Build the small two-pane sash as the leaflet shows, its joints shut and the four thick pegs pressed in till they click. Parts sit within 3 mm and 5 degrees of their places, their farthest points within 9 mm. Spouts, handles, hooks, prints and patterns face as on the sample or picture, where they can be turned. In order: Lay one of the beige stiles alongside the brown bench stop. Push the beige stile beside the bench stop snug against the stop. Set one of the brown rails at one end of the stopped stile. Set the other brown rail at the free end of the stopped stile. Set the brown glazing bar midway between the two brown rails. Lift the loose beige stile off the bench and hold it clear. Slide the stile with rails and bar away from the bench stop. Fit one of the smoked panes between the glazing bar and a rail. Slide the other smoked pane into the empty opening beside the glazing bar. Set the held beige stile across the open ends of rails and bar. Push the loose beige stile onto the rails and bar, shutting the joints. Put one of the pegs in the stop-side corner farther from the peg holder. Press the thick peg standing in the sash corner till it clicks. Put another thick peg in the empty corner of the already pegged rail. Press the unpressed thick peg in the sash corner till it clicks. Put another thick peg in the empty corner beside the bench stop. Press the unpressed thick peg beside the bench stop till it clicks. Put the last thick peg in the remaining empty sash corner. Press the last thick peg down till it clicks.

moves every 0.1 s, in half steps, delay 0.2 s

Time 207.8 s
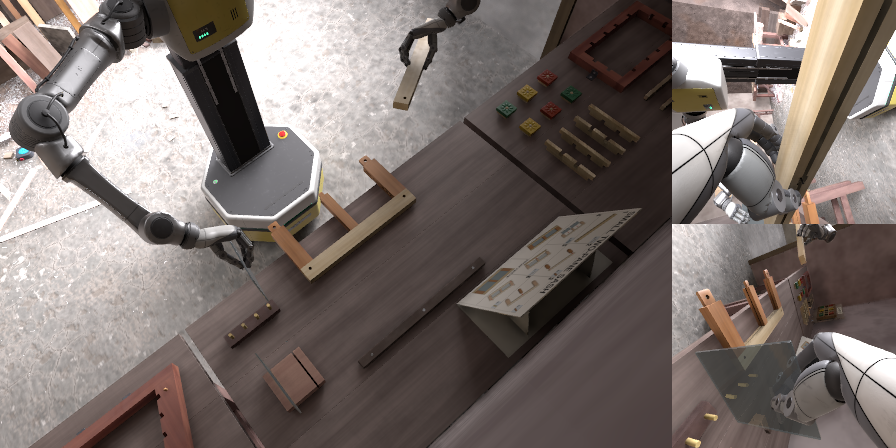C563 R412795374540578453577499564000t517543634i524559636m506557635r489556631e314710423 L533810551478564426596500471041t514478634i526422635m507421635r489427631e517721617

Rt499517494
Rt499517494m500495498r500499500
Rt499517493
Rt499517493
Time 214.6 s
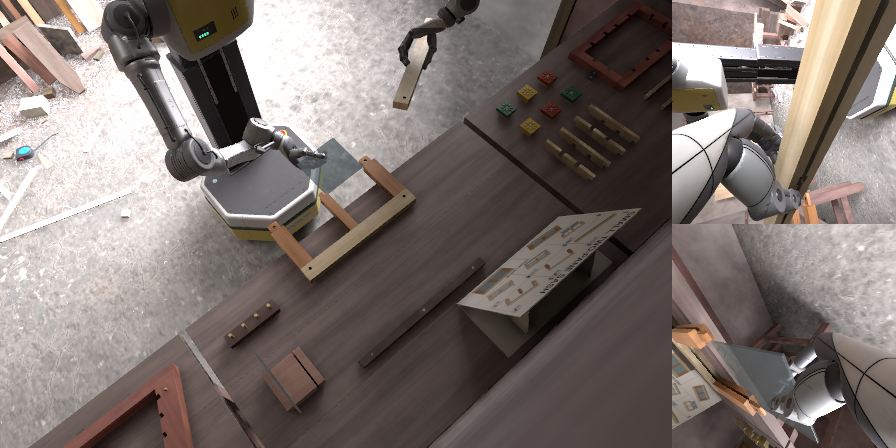C563 R455845486595475480521595477000t517543634i524560636m507557635r489554630e369784447 L533810550477564427596500470041t514478634i525421635m507421635r489427631e516721618

R503496492t498517493i498488495
R504496494499500498500t498517493
R504496494t498517493
R502496495t498517493m499496498
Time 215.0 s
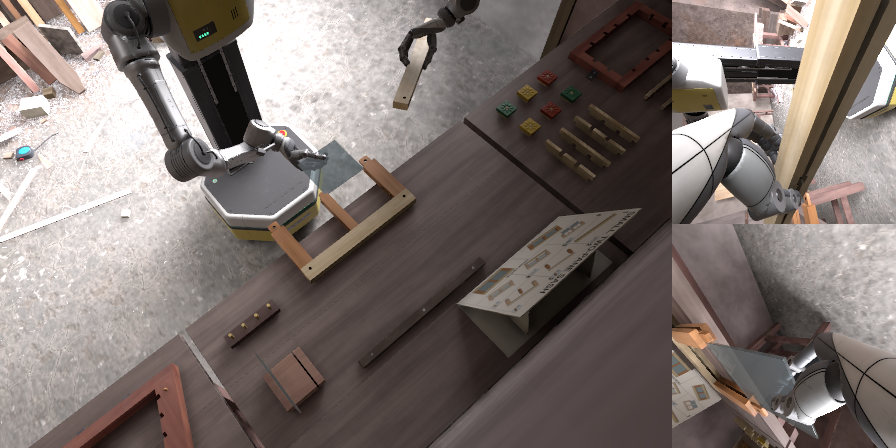C563 R456845485595474481521595477000t517542634i525559635m507557635r489555630e369783446 L533810550477564427596500470041t514478634i525421635m507421635r489427631e516721618

Rt498517493
Rt498517493
Rt498517493
Rt498518493
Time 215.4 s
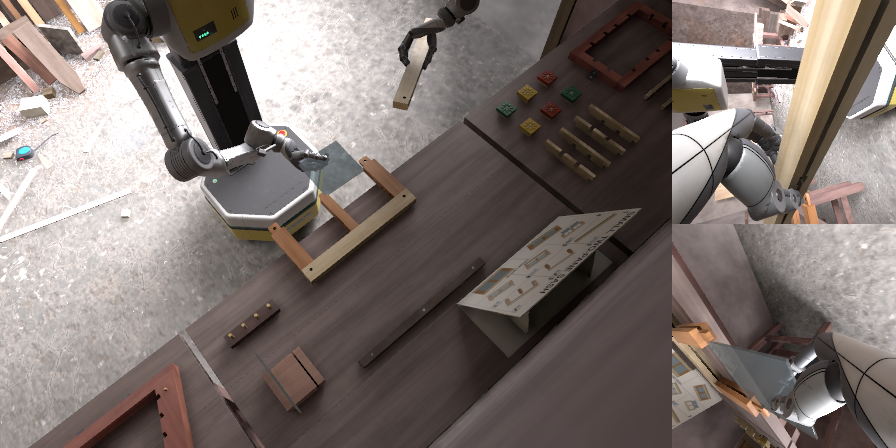C563 R456845484595474480522595477000t517542634i524559635m506557635r489555630e369783446 L533810550477564427596500470041t514478634i525421635m507421635r489427631e516721618

R496496502t498518494
R494496505499498498500t498518494
R489496509499496498500t498517493
R487496510499496498500t498517493i498488495
R490498507t497517493 Lt507466489m500512497
